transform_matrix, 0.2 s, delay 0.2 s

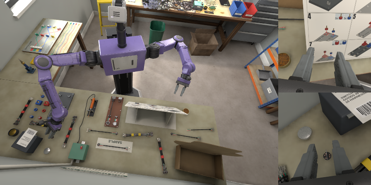R 505 -623 62, 47 -62 -63, -80 -60 0, 31. L 422 371 179, 65 -46 -60, -58 -82 0, 40. Base. Camera 804 -83 1057, -45 15 -88, 22 97 6
right matrix: 0.374 -0.802 0.465 0.505 -0.505 -0.597 -0.623 -0.623 0.777 -0.002 -0.629 0.062; gripper: 0.031
left matrix: 0.491 -0.575 0.654 0.422 -0.350 -0.818 -0.457 0.371 0.798 -0.005 -0.603 0.179; gripper: 0.040
base: 0.000 0.000 0.000

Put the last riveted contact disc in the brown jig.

right matrix: 0.374 -0.802 0.466 0.510 -0.506 -0.597 -0.623 -0.630 0.777 -0.003 -0.629 0.025; gripper: 0.020
left matrix: 0.491 -0.576 0.654 0.422 -0.350 -0.818 -0.457 0.371 0.798 -0.004 -0.603 0.179
